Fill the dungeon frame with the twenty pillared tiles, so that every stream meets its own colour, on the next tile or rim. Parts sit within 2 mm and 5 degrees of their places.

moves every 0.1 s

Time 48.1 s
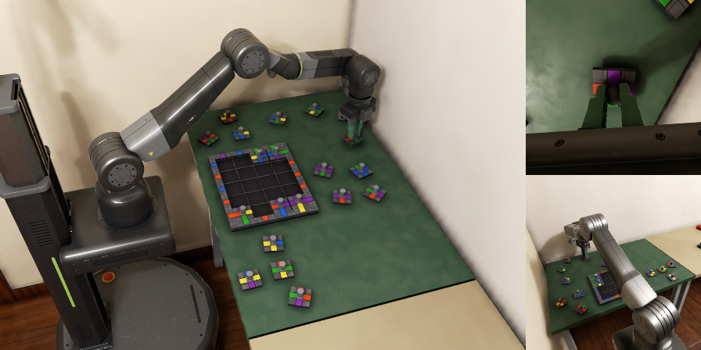C543 R573762573500600500580500560014e489673547

R495471494500520501500
R489471487500531501500
R482478480500539501500
R478485475500542501500
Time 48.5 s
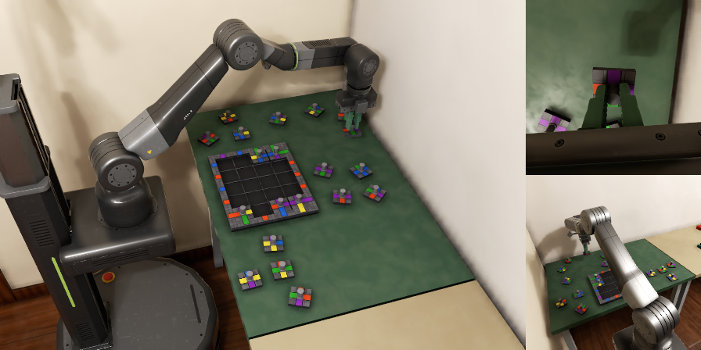C543 R569751568499600501598501521014e484664543

R476493473500542502500
R476498473500542502500
R476499472499542502500
R475499472499542502500
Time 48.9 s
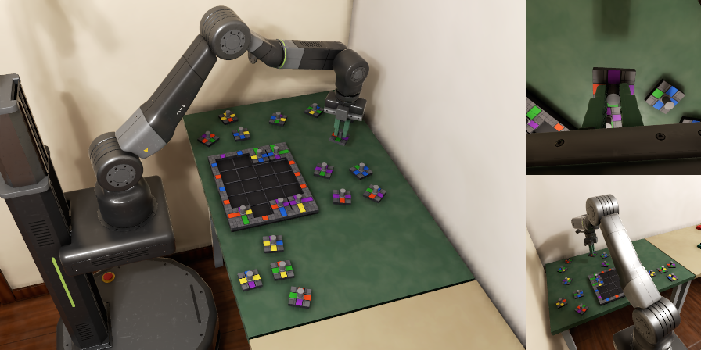C543 R559749556497600502591503458014e478652536

R475499472499543502500
R475499472499543502500
R475499473499542502500
R475499473499542502500
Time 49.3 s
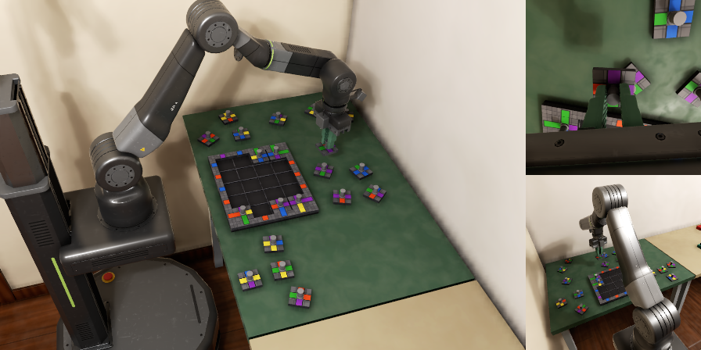C543 R548749544496600503546504412014e471644529

R475499472498542502500
R475499472498542503500
R476499472498542503500
R476499472498542503500
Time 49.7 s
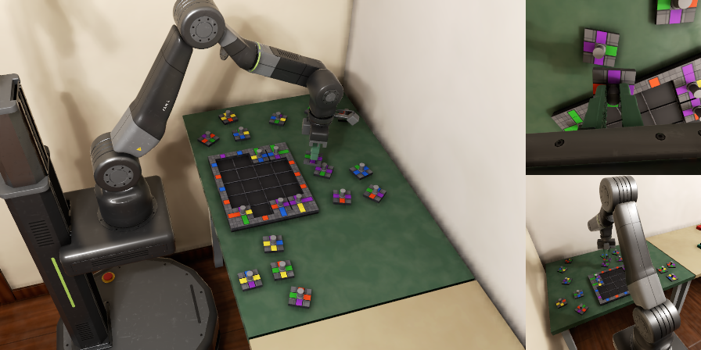C543 R537749532494600503484502401014e464638522

R475499473498543502500
R475501473498543503500
R476505474497541503500
R481512479497536503500
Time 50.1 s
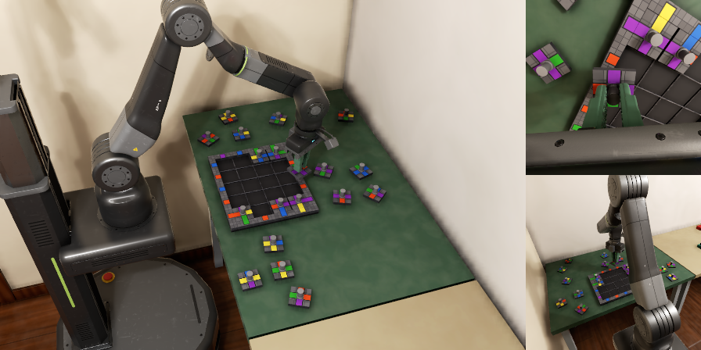C543 R526751520493600504428498431014e459633516

R485518484498531502500
R492518492499521501500
R497514497499512501500
R499508500
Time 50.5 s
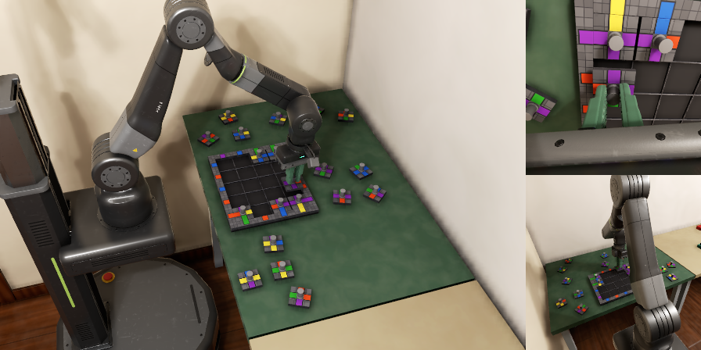C543 R523758516491600505409494459014e461635515

R499502500
hold
hold
R499505500500500499500
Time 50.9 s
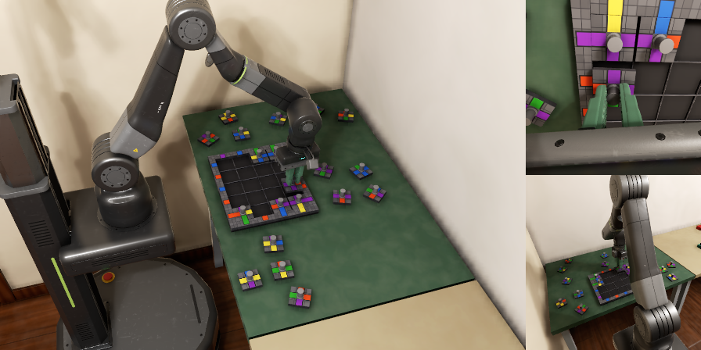C543 R523759516491600505409494460014e462635515

R500510499
R500509499
R500504499
R501500499
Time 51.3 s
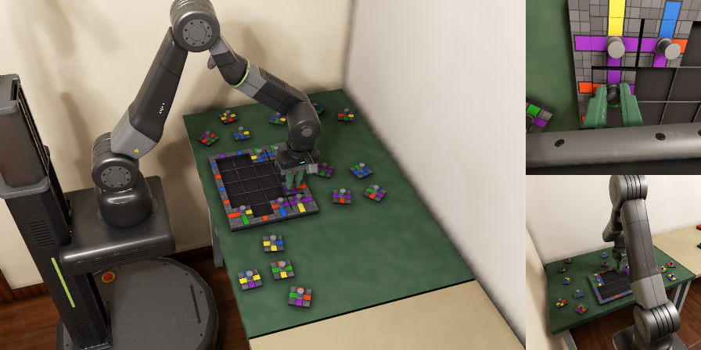C543 R523762516492600505409494460014e464636516

R502499499500500499500
R501501499498500495500
R500504500495500491500
R500504500496500493500
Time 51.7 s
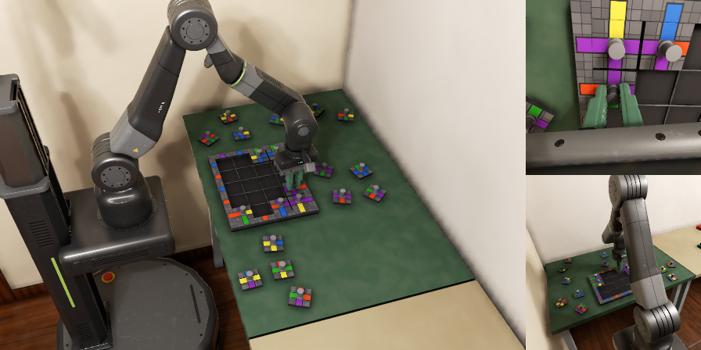C543 R523763516499600501408499460014e462635517

hold
hold
R500501500500501500520
hold
hold
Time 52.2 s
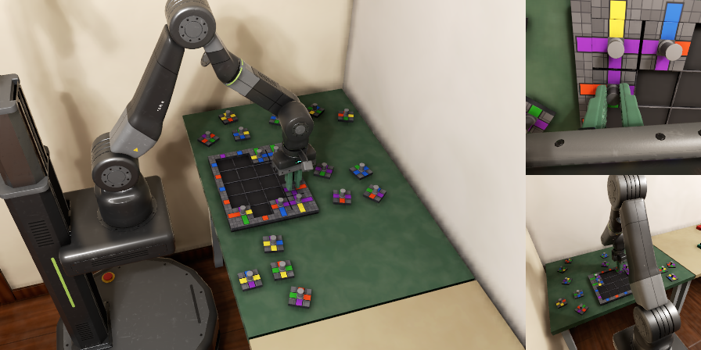C543 R523763516500600500408500460014e462635517

hold
hold
hold
R499497500
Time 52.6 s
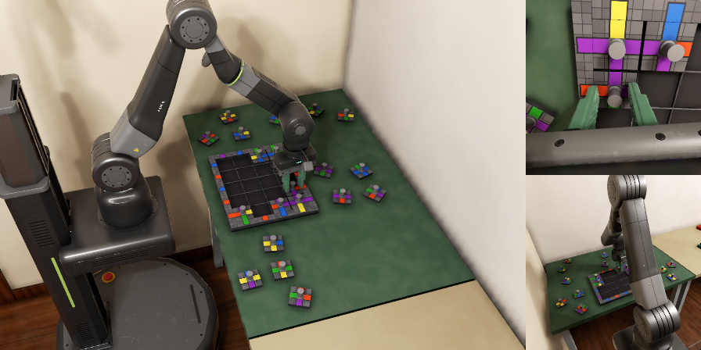C543 R523764516500600500408500460034e462635517

R499488500
R503479499500499500500
R517476497500494500500
R533480495500489500500
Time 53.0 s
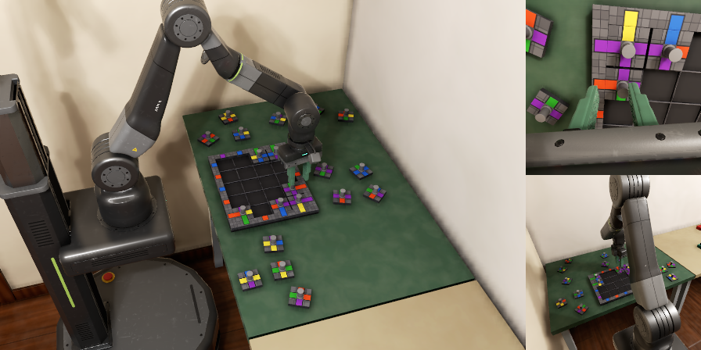C543 R529755515501600500411501455034e459634516

R546488493500484500500
R552496492500480500500
R550501492500481500500
R545504493500484500500
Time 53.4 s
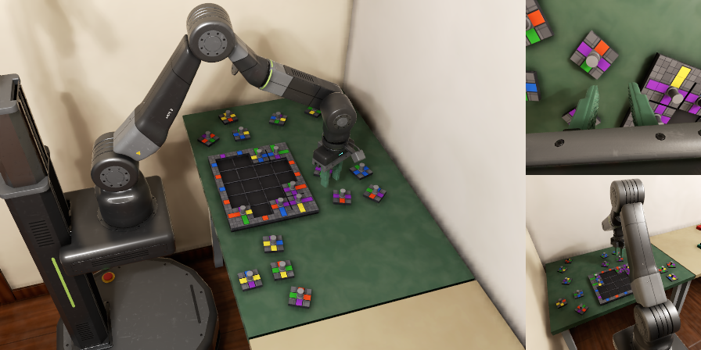C543 R551754511500600500426500432034e472642515

R531508495500489500500
R518512497500494500500
R507508499500497499500
hold
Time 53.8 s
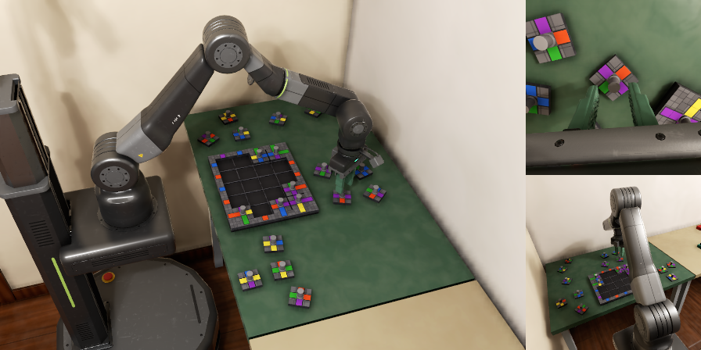C543 R558758510500600500433500426034e480649514

hold
hold
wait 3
R499499501
hold
